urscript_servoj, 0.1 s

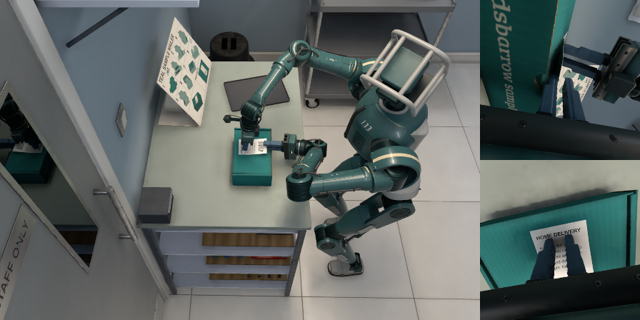R joints 109 9 -115 72 -70 72 58, 543 -20 90, 11 1 -99, 1 -100 -1, 16. L joints 88 11 -120 123 -5 -99 27, 455 -22 93, 97 -21 -14, 14 -2 99, 9. Torso joints 346. Base. Camera 517 1005 1438, 3 -58 -82, -100 -3 -1
servoj([1.8948, 0.1484, -2.0058, 1.2641, -1.2262, 1.2597, 1.0079]) # right
rq_move(219) # right
servoj([1.5439, 0.1963, -2.0981, 2.1424, -0.0952, -1.7282, 0.4745]) # left
rq_move(233) # left
set_torso([0.346])
set_base([0.000, 0.000, 0.0000])

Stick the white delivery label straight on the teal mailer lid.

servoj([1.8822, 0.1452, -2.0125, 1.2601, -1.2302, 1.2515, 1.0062]) # right
servoj([1.5449, 0.1963, -2.0985, 2.1416, -0.0892, -1.7242, 0.4712]) # left
rq_move(220) # left
set_base([0.000, 0.000, -0.0003])
